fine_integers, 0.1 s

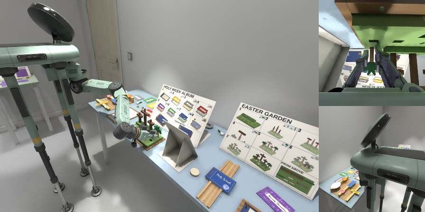R 395 -656 850, 83 -2 -55, 1 100 -1, 17. Base. Camera -103 -1205 1439, 62 63 -46, 72 -69 2
39471,-65594,84979,61,21537,-232,1697,0,0,0

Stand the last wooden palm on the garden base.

36767,-65622,86417,63,21549,-239,1699,3,5,-1
